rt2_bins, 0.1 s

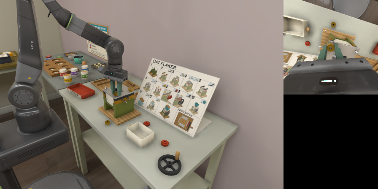R 408 -200 1023, 0 0 -100, -34 94 0, 25. Base. Camera -20 -872 1431, 59 66 -47, 76 -66 2

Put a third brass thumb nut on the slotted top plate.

0 129 128 128 128 128 101 173 128 128 128
